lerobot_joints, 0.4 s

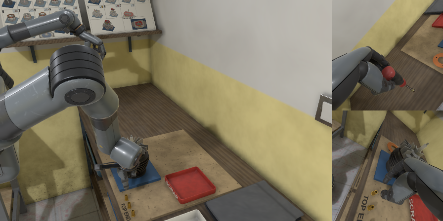R joints 121 60 -143 131 133 2 -37, 431 -110 92, 0 1 -100, 30 95 1, 6, tips 16 31 123, 25 63 124, 6 44 75, -13 40 67. L joints 112 118 -95 111 113 -67 -6, 499 447 398, 0 0 -100, -94 34 0, 20, tips 16 -27 123, 25 -67 125, 6 -60 123, -14 -43 57. Torso joints 722. Base. Camera 223 -862 738, 40 81 -43, 89 -45 -2
{"right_j1.pos": 121.3, "right_j2.pos": 59.8, "right_j3.pos": -142.9, "right_j4.pos": 131.1, "right_j5.pos": 132.8, "right_j6.pos": 1.6, "right_j7.pos": -37.1, "right_grip.pos": 6, "right_thumb_x.pos": 16.3, "right_thumb_y.pos": 30.6, "right_thumb_z.pos": 123.3, "right_index_x.pos": 24.9, "right_index_y.pos": 62.5, "right_index_z.pos": 124.4, "right_middle_x.pos": 5.6, "right_middle_y.pos": 43.8, "right_middle_z.pos": 74.8, "right_ring_x.pos": -13.1, "right_ring_y.pos": 40.5, "right_ring_z.pos": 66.7, "left_j1.pos": 112.2, "left_j2.pos": 118.3, "left_j3.pos": -94.9, "left_j4.pos": 110.7, "left_j5.pos": 112.8, "left_j6.pos": -67.0, "left_j7.pos": -5.6, "left_grip.pos": 21, "left_thumb_x.pos": 16.0, "left_thumb_y.pos": -27.4, "left_thumb_z.pos": 123.5, "left_index_x.pos": 25.3, "left_index_y.pos": -67.2, "left_index_z.pos": 124.9, "left_middle_x.pos": 5.6, "left_middle_y.pos": -60.3, "left_middle_z.pos": 123.0, "left_ring_x.pos": -13.6, "left_ring_y.pos": -43.1, "left_ring_z.pos": 56.7, "t1.pos": 722.5, "forward.pos": 0.0, "left.pos": 0.0, "turn_left.pos": 0.0}

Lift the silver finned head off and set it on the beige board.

{"right_j1.pos": 124.0, "right_j2.pos": 62.1, "right_j3.pos": -142.7, "right_j4.pos": 132.3, "right_j5.pos": 132.6, "right_j6.pos": -1.1, "right_j7.pos": -36.1, "right_grip.pos": 7, "right_thumb_x.pos": 16.4, "right_thumb_y.pos": 30.4, "right_thumb_z.pos": 123.3, "right_index_x.pos": 25.0, "right_index_y.pos": 62.6, "right_index_z.pos": 124.4, "right_middle_x.pos": 5.6, "right_middle_y.pos": 44.1, "right_middle_z.pos": 74.4, "right_ring_x.pos": -13.3, "right_ring_y.pos": 40.4, "right_ring_z.pos": 66.8, "left_j1.pos": 112.3, "left_j2.pos": 118.4, "left_j3.pos": -94.8, "left_j4.pos": 110.7, "left_j5.pos": 112.7, "left_j6.pos": -67.0, "left_j7.pos": -5.6, "left_grip.pos": 5, "left_thumb_x.pos": 19.1, "left_thumb_y.pos": -41.6, "left_thumb_z.pos": 119.8, "left_index_x.pos": 24.4, "left_index_y.pos": -54.8, "left_index_z.pos": 121.0, "left_middle_x.pos": 4.6, "left_middle_y.pos": -58.7, "left_middle_z.pos": 122.3, "left_ring_x.pos": -13.5, "left_ring_y.pos": -43.2, "left_ring_z.pos": 56.7, "t1.pos": 722.5, "forward.pos": 0.0, "left.pos": 0.0, "turn_left.pos": 0.0}
